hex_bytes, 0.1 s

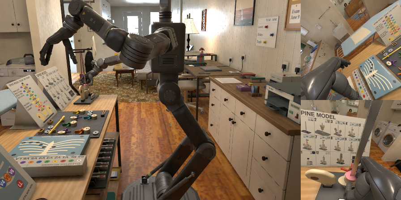R -516 417 1907, -17 89 -43, -93 0 36, 27, tips 16 18 106, 17 77 107, 6 43 69, -10 41 60, -22 40 54. L -367 118 1013, 1 100 -2, 100 -1 4, 96, tips 15 12 123, 21 -106 124, 4 -106 125, -13 -107 122, -28 -104 102. Base. Camera 1297, 0 27 96, 100 2 0

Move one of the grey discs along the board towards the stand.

8037F87F6800800800B9680080080080080080080080580D800800800800800800800800800800800800000800800800800800800800800800800800800800800800800800800
